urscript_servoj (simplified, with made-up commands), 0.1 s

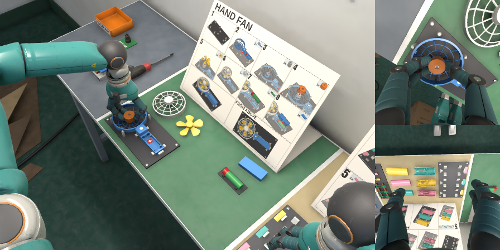R joints 125 65 -70 114 112 -96 -11, 423 -118 214, 0 0 -100, 0 100 0, 126, tips 0 -75 146, 12 74 147, -12 74 147. L joints 106 104 -98 96 -78 70 -44, 454 513 37, 1 2 -100, 56 -83 -1, 24, tips 0 22 145, 12 -20 146, -12 -20 146. Torso joints 394. Base. Camera 190 -123 814, 37 49 -79, 76 -65 -5
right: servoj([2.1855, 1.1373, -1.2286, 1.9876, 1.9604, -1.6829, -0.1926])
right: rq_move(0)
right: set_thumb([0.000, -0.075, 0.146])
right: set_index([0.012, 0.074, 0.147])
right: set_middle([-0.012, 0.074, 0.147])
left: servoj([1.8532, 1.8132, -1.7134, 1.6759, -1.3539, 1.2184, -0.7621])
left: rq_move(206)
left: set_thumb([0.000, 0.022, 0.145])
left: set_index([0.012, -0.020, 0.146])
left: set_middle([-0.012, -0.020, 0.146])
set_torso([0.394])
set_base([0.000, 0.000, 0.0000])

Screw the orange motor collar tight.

left: servoj([1.8173, 1.8222, -1.6757, 1.6808, -1.3514, 1.2117, -1.2553])
left: rq_move(235)
left: set_thumb([0.000, 0.010, 0.141])
left: set_index([0.012, -0.011, 0.143])
left: set_middle([-0.012, -0.012, 0.144])
set_base([0.000, 0.000, 0.0001])
